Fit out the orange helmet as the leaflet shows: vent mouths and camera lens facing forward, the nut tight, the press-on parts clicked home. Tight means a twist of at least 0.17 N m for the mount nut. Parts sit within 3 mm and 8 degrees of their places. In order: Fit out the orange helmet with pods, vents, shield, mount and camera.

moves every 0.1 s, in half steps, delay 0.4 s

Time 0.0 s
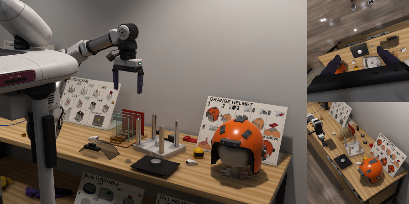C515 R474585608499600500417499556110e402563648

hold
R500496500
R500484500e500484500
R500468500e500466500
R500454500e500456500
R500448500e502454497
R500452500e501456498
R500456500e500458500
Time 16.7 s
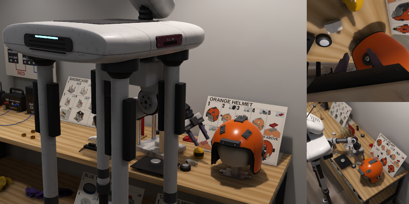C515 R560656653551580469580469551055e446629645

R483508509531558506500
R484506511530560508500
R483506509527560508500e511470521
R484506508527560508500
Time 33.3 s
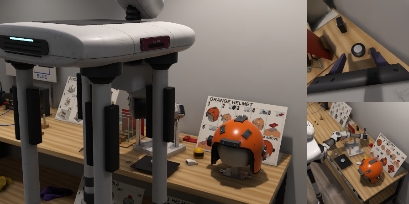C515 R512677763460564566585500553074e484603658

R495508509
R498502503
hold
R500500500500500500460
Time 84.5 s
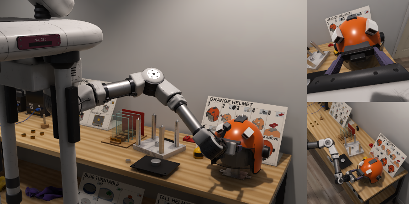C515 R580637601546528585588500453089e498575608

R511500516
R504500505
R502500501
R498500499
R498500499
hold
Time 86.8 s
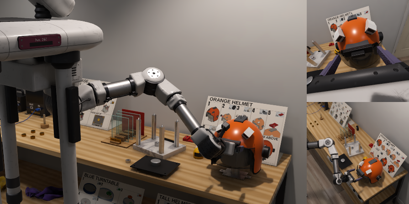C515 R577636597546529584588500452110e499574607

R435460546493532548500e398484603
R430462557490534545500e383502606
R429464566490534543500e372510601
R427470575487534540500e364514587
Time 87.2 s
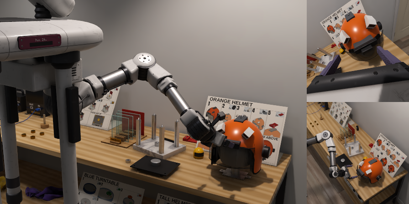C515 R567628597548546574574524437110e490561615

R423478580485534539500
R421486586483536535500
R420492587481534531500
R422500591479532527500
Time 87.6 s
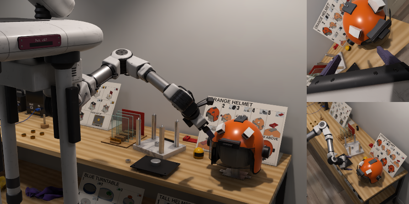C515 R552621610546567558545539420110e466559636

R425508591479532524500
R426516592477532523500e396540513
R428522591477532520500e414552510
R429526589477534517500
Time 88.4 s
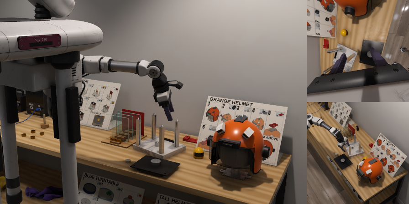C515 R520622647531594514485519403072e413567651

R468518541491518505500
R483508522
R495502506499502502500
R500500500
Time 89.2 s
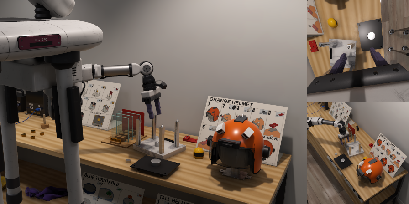C515 R505629667522597489458499409072e403579651

B527484500
B538478500
B546473500
B551469500
B554467499
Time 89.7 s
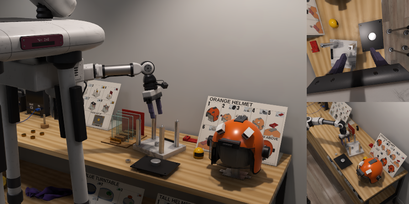C515 R507629668522597489458500409072e407579653

B555467499
B553469500
B548472500
B541476500
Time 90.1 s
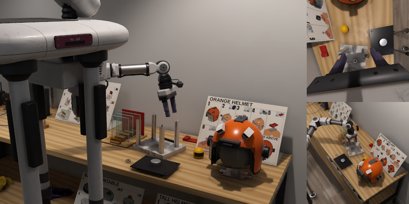C515 R527629678522597489458499409072e426579662

B532481500
B522487500
B510494500
hold
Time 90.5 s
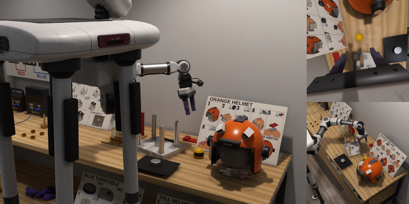C515 R549629688521597489458499409072e450579673

hold
hold
hold
hold
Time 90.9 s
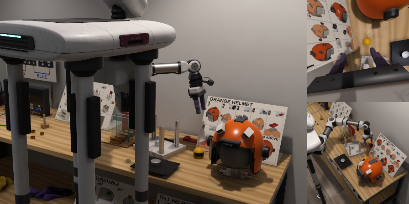C515 R563630694521597489458499409072e461579678

hold
R495512514
R491530531
R486544547
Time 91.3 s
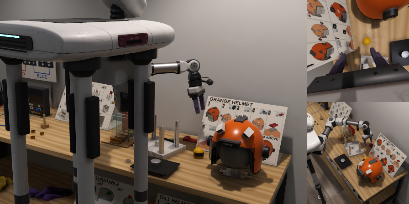C515 R562629694522597489458499409072e461579678

R484552556
R480562568
R477570576
R475576582
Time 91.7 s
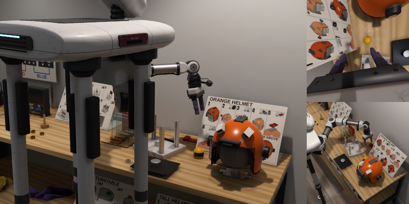C515 R561632697522597489458499409072e461580678

R475578584
R474576583
R476574580
R478566571503500500500
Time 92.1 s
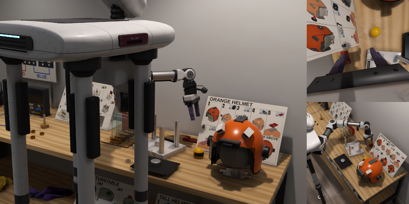C515 R557645711522597488457499409072e462588679

R482556562
R487544550
R489534537
R493518522
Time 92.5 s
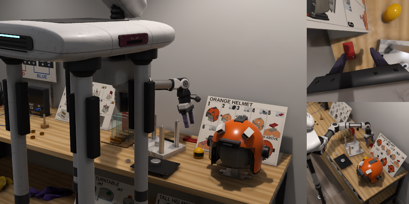C515 R552661728522597488457498410072e468596679

hold
hold
hold
hold
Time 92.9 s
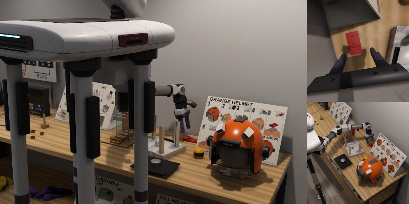C515 R549671739522597489457499410072e476602679

R508518503500502500500
R512534507
R516544502500502500500
R511544499
R508538496
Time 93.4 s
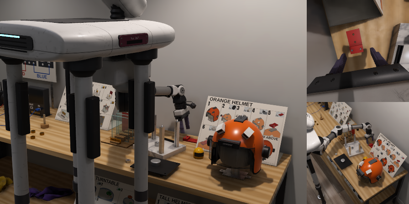C515 R549672740522597489457500410072e476602679

R504528498
R504514498
hold
hold
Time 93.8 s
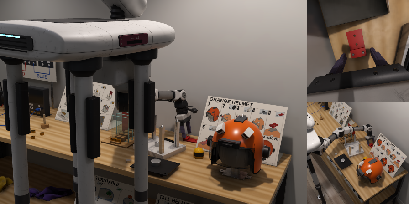C515 R551680741522597489456500410072e482606678

R500500500500500500460
R500500500500500500460
R500500500500500500460
hold
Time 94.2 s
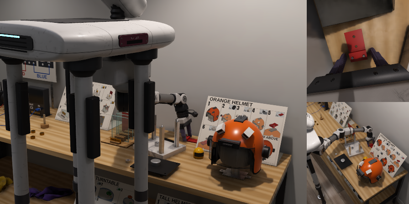C515 R552684740522597489456500410072e484608677

hold
R500500500500500500460
R500500500500500500490
R500500500500500500490
R500500500500500500490
hold
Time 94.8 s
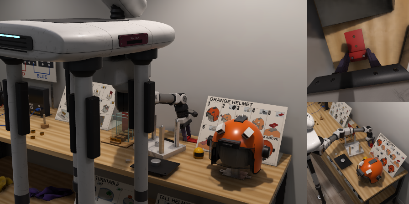C515 R552684741522597489456500410049e484608677

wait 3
R500480500
R500458500500498500500
R494436498500486503500
R488424493501472506500
R476412482501464506500
R468406466502462504500
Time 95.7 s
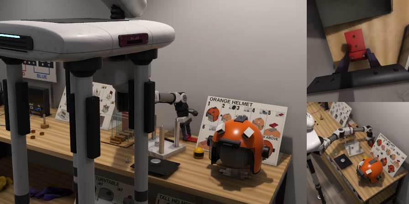C515 R552681741522597489456500410049e483607678

R469406448504462505500
R476410433502464504500
R487416422500464503500
R499420416500464503500
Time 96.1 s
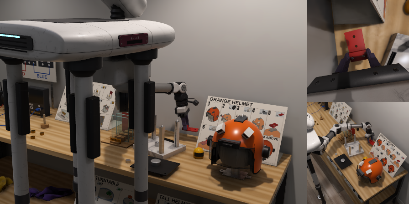C515 R548665738520598495476500403049e473598679

R511426410502464501500
R521432407500464500500
R528438405500466500500
R536442404500466500500
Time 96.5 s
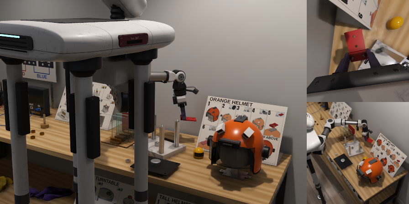C515 R544646723518598503504502400049e455585677

R543446402500466497500
R546452401500466497500
R549456404500466497500e542464502
R552458403500468497500e553460500
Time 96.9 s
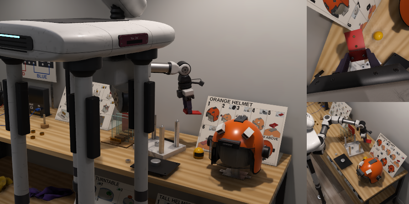C515 R548632703515598509529504404049e451573674

R554462403500468497500e561458499
R556464402500470497500e570478504
R557468403500472497500e578494507
R559470404500472497500e588504507
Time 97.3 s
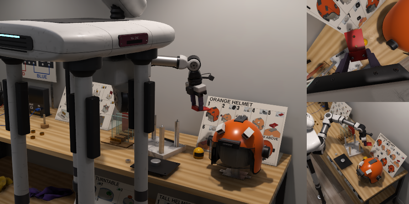C515 R558622682514598513552504415049e457563674

R560472402500472497500e593504504
R560476402500474497500e597490492
R559478404500476497500e597480482
R556480407501478496500e600500481
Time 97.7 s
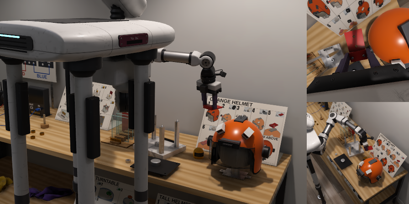C515 R569615661513598517570503428049e471558675

R552484416501482496500e591506480
R543488427500486497500e578494474
R534490443501490498500e561486474
R527494455501492498500
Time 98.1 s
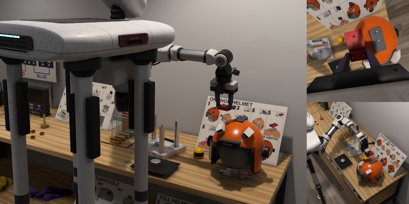C515 R580610643511597519581502441049e492556673

R517498475
hold
hold
hold
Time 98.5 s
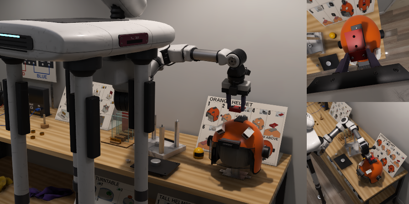C515 R590607626511597522587501451049e509555668

hold
hold
R504504511
R510508523
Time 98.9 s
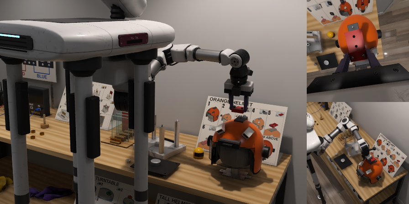C515 R592607624511597522588500452049e512554666

R515512529
R515516529
R510518523
R508518516
R505516509
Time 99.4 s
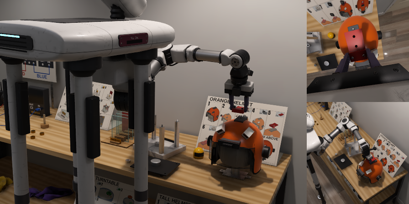C515 R593607626511597522588500452049e512555667

R503516502
R500514500
R500512500
R500510500
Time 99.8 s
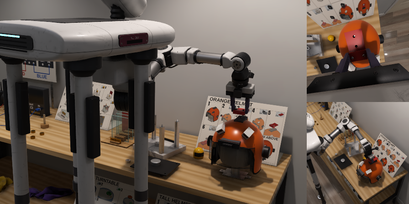C515 R595611631511597522588500452049e512557668

R500510500
hold
hold
hold
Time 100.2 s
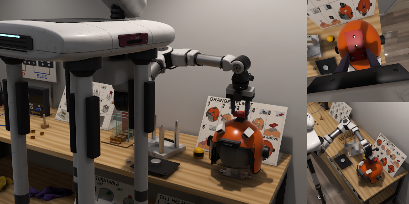C515 R596614632511597522588500452049e512559668

hold
hold
R498500499
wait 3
R500502500
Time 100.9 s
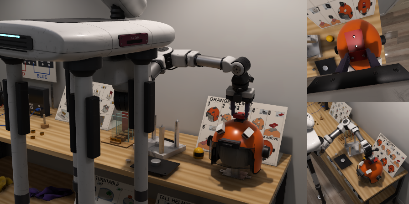C515 R596615632511597522588500452049e512559668

R500506500
R500510500
R500510500
R500508500
R500506500
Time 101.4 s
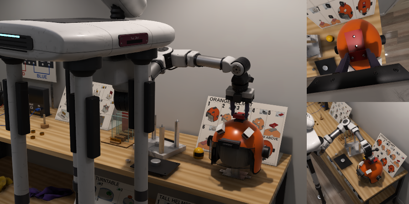C515 R595616632511597522588500452049e512559668

R500504500
hold
hold
R498502499
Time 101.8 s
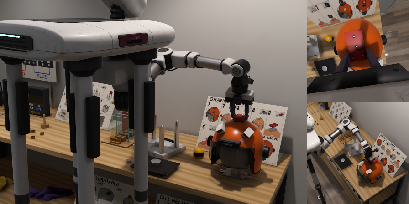C515 R595618632511597522588500452049e512560669

R498500499500498500523
hold
hold
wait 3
R500498500
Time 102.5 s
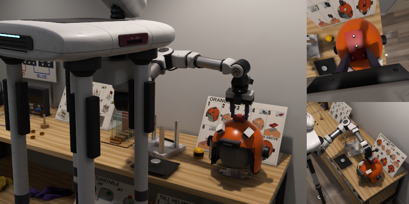C515 R595618631511597522588500453053e512560669

hold
hold
hold
R498480496
R492460494499500502500
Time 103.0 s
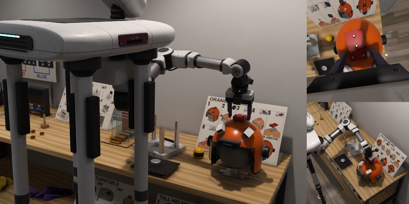C515 R595618631511597522588500453072e512560669

R471452498490494503500
R448458508481486505500
R422476526475482509500
R401494537473482512472e405528535
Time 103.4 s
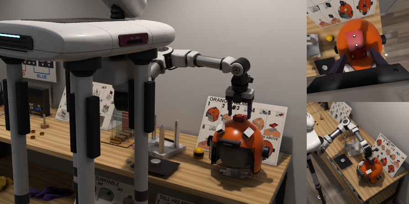C515 R595616631511597522588500453072e512559668

R390508544476484512500e390536534
R387518545479486511500e385540528
R386526543483486509500
R386532543485486509500
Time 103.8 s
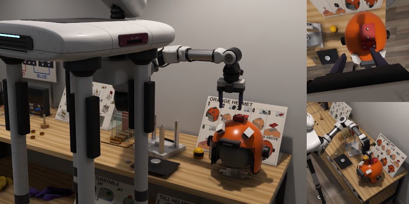C515 R582607634505599509593499462072e502558671

R389536543490486507500
R391540540492488507500
R392544538495488506500e383542481
R394548537496488505500
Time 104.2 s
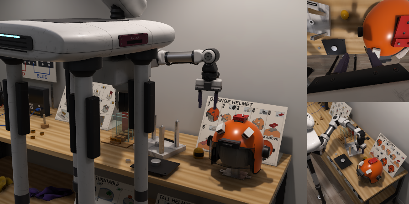C515 R558612644498600495596500472048e478566677

R395554535499490504500
R396558533502490501500
R398560530503490500500
R401564527504490501500
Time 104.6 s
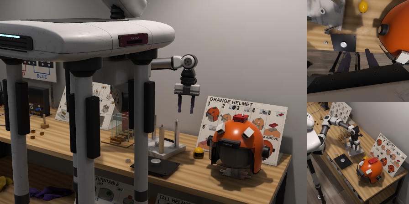C515 R535620653495599489598503481044e452574675

R402568523506490502500e407542428
R404572520507490500500
R408576515507490498500
R410578512508490496500
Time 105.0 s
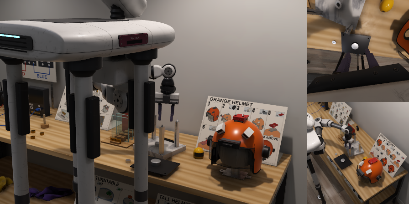C515 R513633660495599490599503489044e427583665

R414582504510492497500
R421582497508494499500
R435576490506494499500
R447568484506494499500
